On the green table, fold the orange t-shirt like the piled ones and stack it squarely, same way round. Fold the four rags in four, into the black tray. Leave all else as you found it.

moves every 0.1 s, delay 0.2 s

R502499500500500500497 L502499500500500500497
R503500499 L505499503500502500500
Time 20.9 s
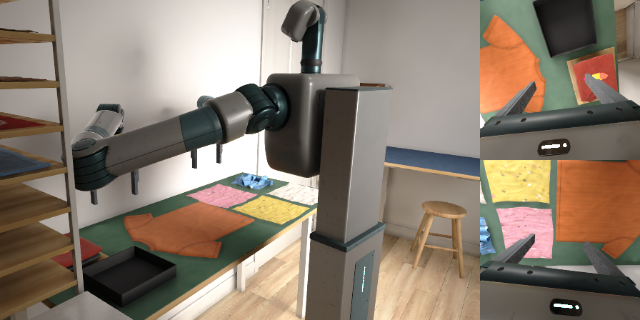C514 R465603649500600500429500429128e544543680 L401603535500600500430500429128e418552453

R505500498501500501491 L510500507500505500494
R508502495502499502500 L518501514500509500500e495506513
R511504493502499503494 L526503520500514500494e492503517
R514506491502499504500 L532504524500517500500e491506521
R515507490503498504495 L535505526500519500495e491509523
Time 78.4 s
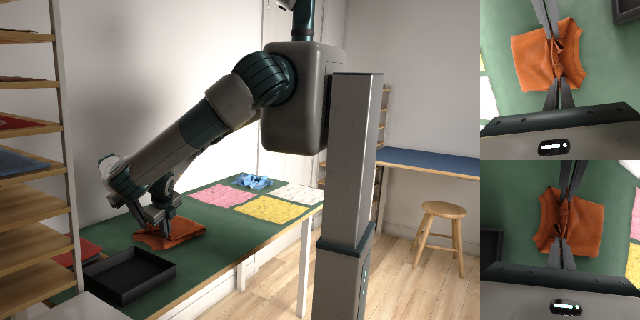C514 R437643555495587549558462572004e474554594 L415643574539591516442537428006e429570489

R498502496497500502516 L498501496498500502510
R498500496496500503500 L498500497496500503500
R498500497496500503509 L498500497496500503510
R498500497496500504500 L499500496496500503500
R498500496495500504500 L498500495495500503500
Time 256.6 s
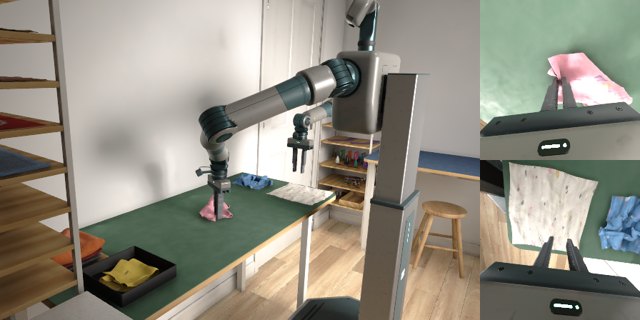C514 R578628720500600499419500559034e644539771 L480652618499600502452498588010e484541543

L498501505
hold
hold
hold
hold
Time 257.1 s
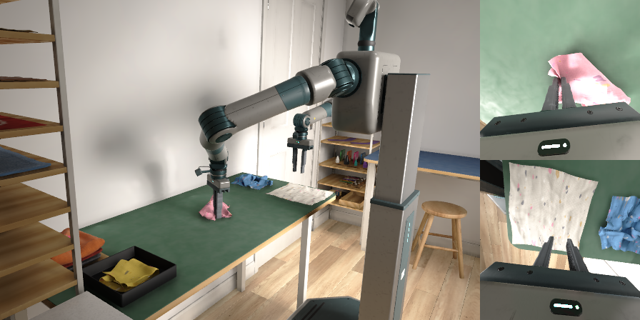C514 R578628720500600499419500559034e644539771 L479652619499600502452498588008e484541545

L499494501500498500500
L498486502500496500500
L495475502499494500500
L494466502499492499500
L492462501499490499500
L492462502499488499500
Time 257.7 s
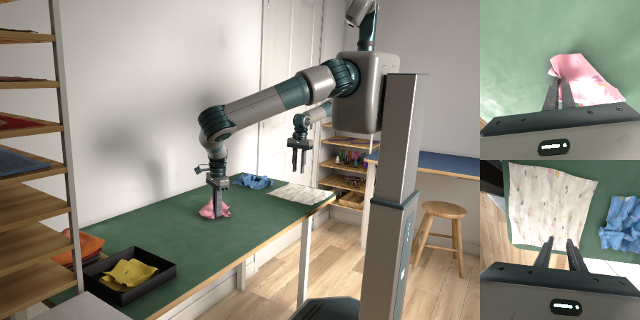C514 R578628720500600499419500559034e644539771 L478649620499600501449498586008e483540545

L489464503499485499500
L489466503499482499500
L487467504499480500500
L486469504500479500500
L486471504500479500500e495486503
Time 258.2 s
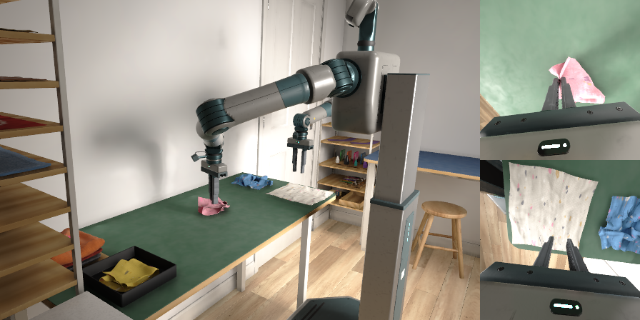C514 R578628720500600499419500559034e644539771 L474635621500600500436500577007e482535543

L485473504500479500500e496488502
L485476503500479500500e496490504
L485478503500479499500
L485480501499479498500
L485481501499479497500
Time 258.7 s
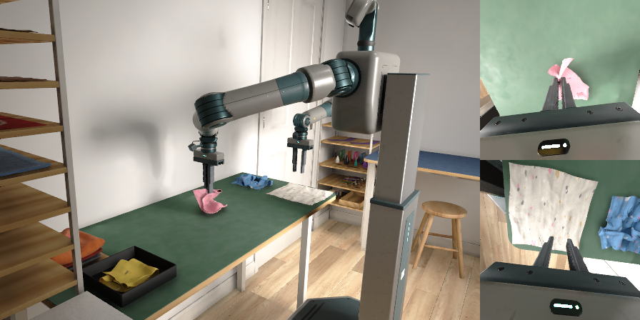C514 R578628720500600499419500559034e644539771 L469624623500600500417500556007e480530543

L485482501499480497500
L485483500499480497500
L485483500500480497500
L484484499500479497500
L484486498500479497500
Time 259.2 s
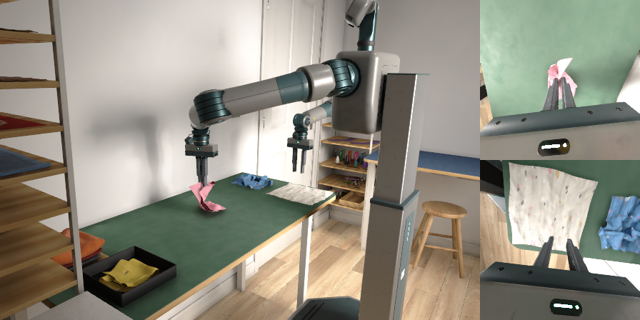C514 R578628720500600499419500559034e644539771 L463618624504600500405504531007e480528544

L483487498500479496500
L485489498500481497500
L487491498499483497500
L489493498499487498500
L492495498500490498500
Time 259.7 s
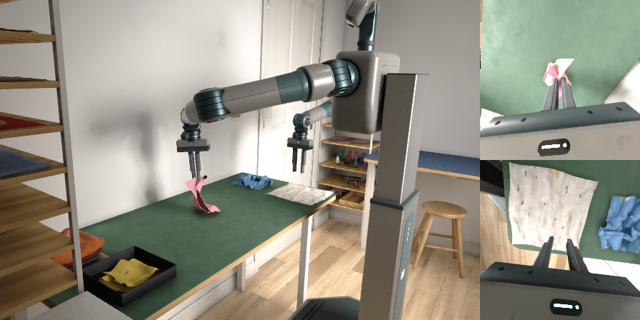C514 R578628720500600499419500559034e644539771 L456613623508600501400508504007e479526544

L495497499500494499500
hold
hold
hold
hold
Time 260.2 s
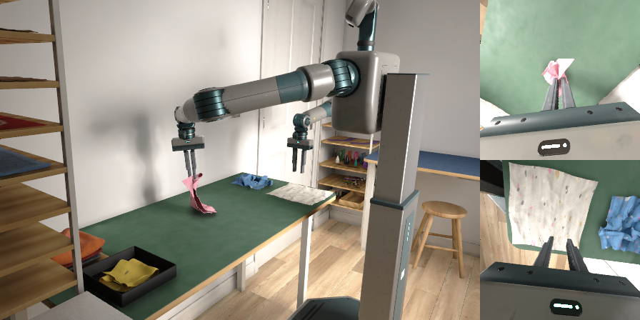C514 R578628720500600499419500559034e644539771 L453611623511599502401511491007e479526545

hold
hold
L502499500
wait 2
L497501498500497499500
L492503495501494497500
L485507492501491495500
L479510489501488494500
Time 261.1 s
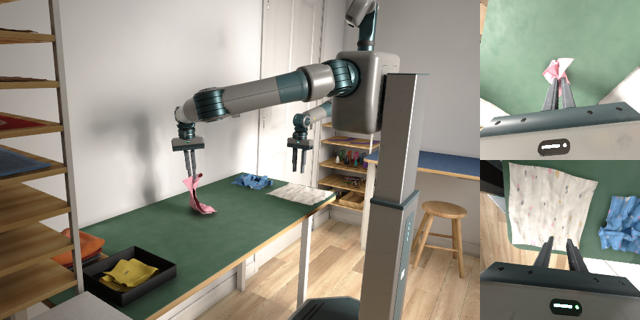C514 R578628720500600499419500559034e644539771 L452611623511599502401511491007e479526545

L476513487502486493500e497505511
L475514486502484492500e498507511
L477516485502485492500
L478517485502485493500
L480520485502487494500
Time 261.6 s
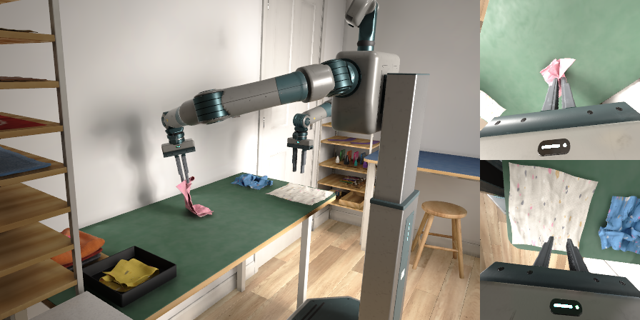C514 R578628720500600499419500559034e644539771 L445615619519598505405520476007e479528547

L482521485502488495500
L483523485503489495500
L484525485503489495500
L484526486503490495500
L484527485503490495500
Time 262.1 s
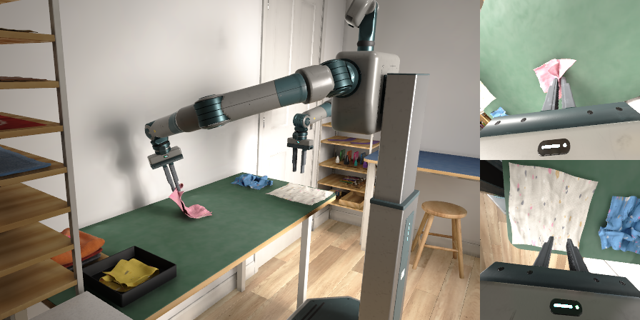C514 R578628720500600499419500559034e644539771 L437623614526596512413529460007e479533550

L484526485503490495500
L485526484503489496500
L485525484503489496500
L486524483502489497500
L488520485502491498500e501518566
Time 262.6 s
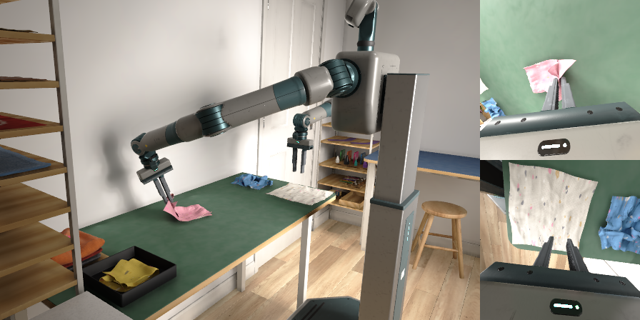C514 R578628720500600499419500559034e644539771 L430633609531593520422537450007e480540559

L493514489501493499500e502513567
L499507494e501508553
Le501504531
L504499498499500500500
hold
